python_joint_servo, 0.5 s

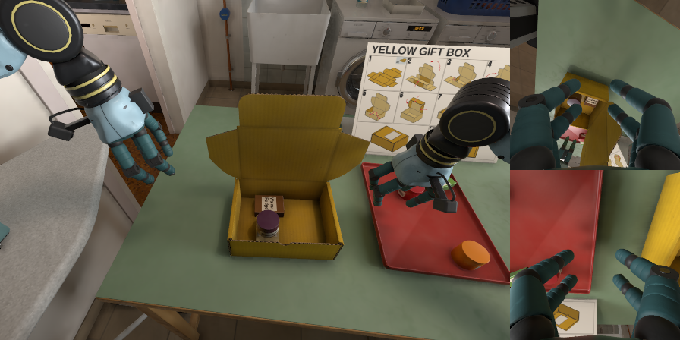R joints 84 71 -75 122 86 -92 -40, 435 -269 105, 16 1 -99, 0 100 1, 49, tips 18 -33 131, 19 33 131, -19 32 131, -19 -32 131. L joints 118 61 -98 114 118 -88 -106, 413 183 201, 1 -26 -97, 94 33 -8, 35, tips 19 26 131, 19 -25 131, -19 -25 131, -19 25 131. Torso joints 593. Base. Head 2 47. Camera 132 3 493, 68 3 -73, 4 -100 0
right.servo_j([1.457, 1.238, -1.306, 2.125, 1.505, -1.611, -0.698])
right.gripper.move(0.049)
right.move_thumb(0.018, -0.033, 0.131)
right.move_index(0.019, 0.033, 0.131)
right.move_middle(-0.019, 0.032, 0.131)
right.move_ring(-0.019, -0.032, 0.131)
left.servo_j([2.060, 1.072, -1.704, 1.985, 2.056, -1.531, -1.855])
left.gripper.move(0.035)
left.move_thumb(0.019, 0.026, 0.131)
left.move_index(0.019, -0.025, 0.131)
left.move_middle(-0.019, -0.025, 0.131)
left.move_ring(-0.019, 0.025, 0.131)
torso.move(0.593)
base.move(0.000, 0.000, 0.000)
head.move(0.038, 0.821)

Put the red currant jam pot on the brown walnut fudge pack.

right.servo_j([1.394, 1.210, -1.330, 1.664, 1.449, -1.504, -1.126])
right.gripper.move(0.053)
right.move_thumb(0.018, -0.034, 0.131)
right.move_index(0.019, 0.035, 0.131)
right.move_middle(-0.019, 0.035, 0.131)
right.move_ring(-0.019, -0.035, 0.131)
left.servo_j([2.060, 1.073, -1.704, 1.987, 2.055, -1.531, -1.853])
left.move_index(0.019, -0.026, 0.131)
left.move_middle(-0.019, -0.026, 0.131)
left.move_ring(-0.019, 0.026, 0.131)
